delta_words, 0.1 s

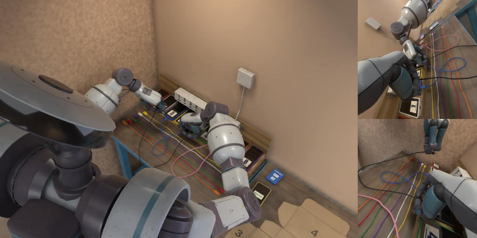R 29 1138 968, -12 99 -8, -74 -3 67, 0, tips 24 45 134, 27 70 136, 9 56 78. L -121 1040 1047, 18 96 20, -94 11 32, 0, tips 24 -47 133, 28 -65 136, 9 -55 88. Base. Camera 1177, -1 72 69, 100 1 0

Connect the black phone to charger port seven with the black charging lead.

R away 2 tipaway 0t503524486i505477484m500500500 L right 0 open 1t501498499i500503498m500500501 B500500500
